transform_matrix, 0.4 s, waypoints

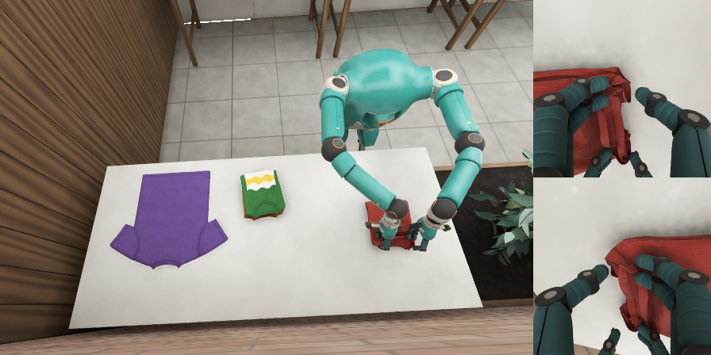R 709 -100 844, 27 5 -96, -96 14 -26, 29, tips 0 -24 146, 12 23 147, -12 22 147. L 722 29 845, 27 -7 -96, 95 -13 28, 29, tips 0 24 145, 12 -23 146, -12 -23 147. Base. Camera 923 -542 1963, -43 -1 -90, 6 100 -4
right matrix: -0.122 -0.956 0.267 0.709 -0.989 0.139 0.049 -0.100 -0.084 -0.258 -0.962 0.844; gripper: 0.029; thumb: 0.000 -0.024 0.146; index: 0.012 0.023 0.147; middle: -0.012 0.022 0.147
left matrix: 0.142 0.952 0.271 0.722 0.989 -0.127 -0.069 0.029 -0.032 0.278 -0.960 0.845; gripper: 0.029; thumb: 0.000 0.024 0.145; index: 0.012 -0.023 0.146; middle: -0.012 -0.023 0.147
base: 0.000 0.000 0.000

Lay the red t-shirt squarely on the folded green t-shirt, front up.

right matrix: -0.125 -0.946 0.300 0.717 -0.988 0.145 0.046 -0.102 -0.087 -0.291 -0.953 0.848; gripper: 0.030; thumb: 0.000 -0.022 0.145; index: 0.012 0.022 0.147; middle: -0.012 0.022 0.146
left matrix: 0.141 0.941 0.308 0.730 0.990 -0.126 -0.066 0.029 -0.024 0.314 -0.949 0.849; gripper: 0.028; thumb: 0.000 0.023 0.145; index: 0.012 -0.022 0.146
